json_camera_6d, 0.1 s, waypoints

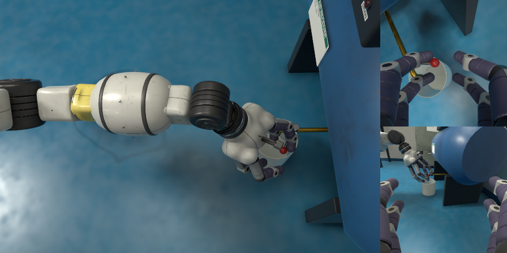R 244 524 629, 25 -88 40, 96 18 -21, 202, tips 29 -117 235, 29 116 235, -29 116 235, -29 -116 235. L 247 81 966, 61 38 70, -47 88 -6, 45, tips 29 35 235, 29 -36 235, -29 -35 235, -29 35 235. Camera 1143, -4 -36 -93
{"right": {"position": [0.244, 0.524, 0.629], "rotation": [-0.114, -0.443, -0.889, 0.960, 0.180, -0.213], "gripper": 0.202, "thumb": [0.029, -0.117, 0.235], "index": [0.029, 0.116, 0.235], "middle": [-0.029, 0.116, 0.235], "ring": [-0.029, -0.116, 0.235]}, "left": {"position": [0.247, 0.081, 0.966], "rotation": [0.640, 0.295, -0.710, -0.473, 0.879, -0.062], "gripper": 0.045, "thumb": [0.029, 0.035, 0.235], "index": [0.029, -0.036, 0.235], "middle": [-0.029, -0.035, 0.235], "ring": [-0.029, 0.035, 0.235]}}

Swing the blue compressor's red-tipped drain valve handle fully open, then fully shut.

{"right": {"position": [0.244, 0.523, 0.630], "rotation": [-0.114, -0.443, -0.889, 0.960, 0.180, -0.213], "gripper": 0.202, "thumb": [0.029, -0.117, 0.235], "index": [0.029, 0.116, 0.235], "middle": [-0.029, 0.116, 0.235], "ring": [-0.029, -0.116, 0.235]}, "left": {"position": [0.229, 0.065, 0.979], "rotation": [0.594, 0.424, -0.684, -0.572, 0.820, 0.013], "gripper": 0.044, "thumb": [0.029, 0.035, 0.235], "index": [0.029, -0.035, 0.235], "middle": [-0.029, -0.035, 0.235], "ring": [-0.029, 0.035, 0.235]}}
